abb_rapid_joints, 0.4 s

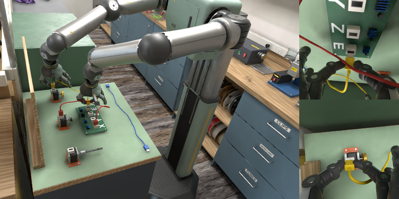R joints 87 -9 -143 29 -76 27 -48, 671 -200 94, -3 -39 -92, -100 2 2, 12, tips 0 -16 144, 23 82 144, 0 14 146, -23 77 145. L joints 88 12 -117 84 -41 8 -16, 531 -61 62, -2 -39 -92, 100 0 -3, 13, tips 0 17 144, 23 -77 145, 0 -13 146, -23 -77 146. Torso joints 856. Base. Camera 769 858 755, -44 -70 -56, -89 44 15
T_ROB_R: MoveAbsJ [86.8,-9.0,-143.0,29.1,-76.0,26.9,-47.7], vmax, fine, tool0;
T_ROB_R: g_MoveTo 12.3;
T_ROB_R: Set_thumb [0.0,-15.7,144.3];
T_ROB_R: Set_index [23.0,82.3,143.7];
T_ROB_R: Set_middle [0.0,14.3,146.1];
T_ROB_R: Set_ring [-23.0,76.8,145.3];
T_ROB_L: MoveAbsJ [87.5,12.4,-117.1,83.7,-40.7,8.5,-15.9], vmax, fine, tool0;
T_ROB_L: g_MoveTo 12.5;
T_ROB_L: Set_thumb [0.0,16.8,144.4];
T_ROB_L: Set_index [23.0,-77.2,144.8];
T_ROB_L: Set_middle [0.0,-13.4,145.7];
T_ROB_L: Set_ring [-23.0,-77.3,145.5];
Set_torso [856.1];
Set_base [0.0,0.0,0.0];

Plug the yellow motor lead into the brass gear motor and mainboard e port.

T_ROB_R: MoveAbsJ [86.3,-9.4,-143.5,28.4,-75.9,27.4,-47.7], vmax, fine, tool0;
T_ROB_R: g_MoveTo 0.0;
T_ROB_R: Set_thumb [0.0,-3.6,139.3];
T_ROB_R: Set_index [23.0,82.7,143.5];
T_ROB_R: Set_middle [0.0,-4.8,138.0];
T_ROB_R: Set_ring [-23.0,77.8,145.3];
T_ROB_L: MoveAbsJ [86.6,13.4,-117.1,83.8,-39.1,8.1,-17.0], vmax, fine, tool0;
T_ROB_L: g_MoveTo 0.0;
T_ROB_L: Set_thumb [0.0,6.0,139.9];
T_ROB_L: Set_index [23.0,-76.7,145.6];
T_ROB_L: Set_middle [0.0,4.0,138.4];
T_ROB_L: Set_ring [-23.0,-77.2,145.6];
Set_base [-0.1,0.1,0.0];
